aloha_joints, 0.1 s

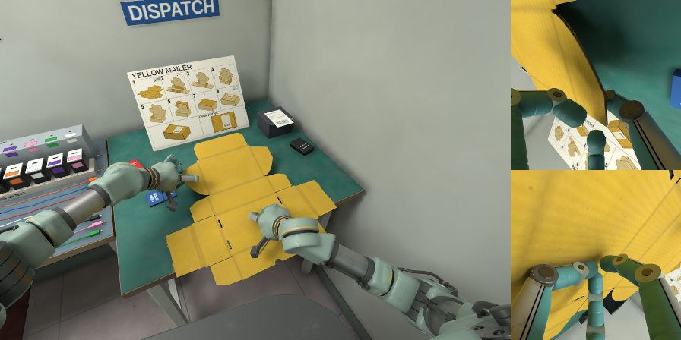R joints 15 33 -39 120 27 -83 67, 512 -176 819, 75 10 -65, 65 9 76, 6, tips 0 -6 143, 12 7 147, -12 7 147. L joints 64 19 -79 62 89 -34 -20, 705 8 861, 51 -60 -61, -23 59 -77, 10, tips 0 1 147, 17 -9 108, -17 -9 108. Torso joints 392. Base. Head -18 44. Camera 102 -25 1431, 69 -22 -69, -31 -95 0
[1.117, 0.339, -1.376, 1.075, 1.555, -0.585, -0.353, 0.07, 0.000, 0.001, 0.147, 0.017, -0.009, 0.108, -0.017, -0.009, 0.108, 0.257, 0.570, -0.683, 2.101, 0.475, -1.445, 1.164, 0.05, 0.000, -0.006, 0.143, 0.012, 0.007, 0.147, -0.012, 0.007, 0.147, 0.392, 0.000, 0.000, 0.000, -0.310, 0.764]

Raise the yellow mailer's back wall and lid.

[1.117, 0.338, -1.375, 1.069, 1.561, -0.587, -0.358, 0.07, 0.000, -0.001, 0.147, 0.017, -0.009, 0.108, -0.017, -0.009, 0.108, 0.253, 0.568, -0.690, 2.078, 0.460, -1.419, 1.157, 0.11, 0.000, -0.019, 0.148, 0.012, 0.007, 0.147, -0.013, 0.007, 0.147, 0.392, 0.000, 0.000, 0.000, -0.310, 0.764]
